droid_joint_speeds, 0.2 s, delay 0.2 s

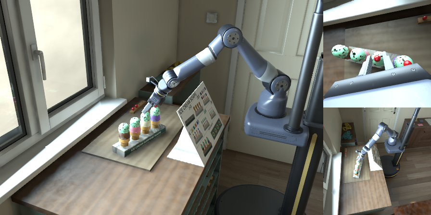R joints -31 54 68 -26 28 41, 654 308 184, 56 10 -82, 18 -98 0, 32. Torso joints 575. Base. Camera 26 1608 900, 34 -83 -44, -92 -39 2

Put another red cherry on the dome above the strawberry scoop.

[0.03, -0.18, -0.05, 0.19, 0.19, -0.24, 0.71, -0.001, 0.000, 0.000, 0.00]
